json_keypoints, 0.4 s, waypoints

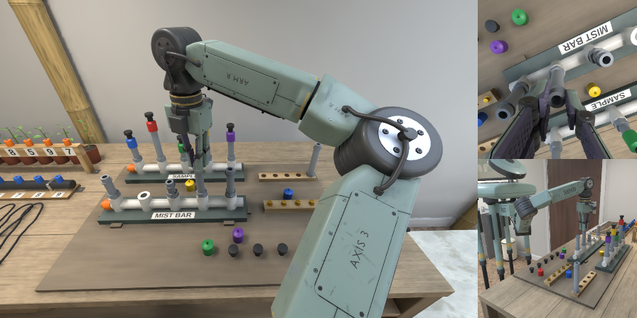R 643 107 199, 0 0 -100, 40 92 0, 18. Base. Head 0 35. Camera 244 0 489, 81 0 -58, 0 -100 0
{"arm": {"points": [642.7, 107.3, 319.0, 635.4, 89.7, 199.0, 650.6, 124.4, 199.0]}, "base": [0.0, 0.0, 0.000], "head": [0.003, 0.618]}

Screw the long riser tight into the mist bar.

{"arm": {"points": [642.3, 107.3, 318.9, 628.9, 102.0, 198.9, 655.8, 111.8, 198.9]}, "base": [-0.1, 0.0, 0.000], "head": [0.004, 0.616]}
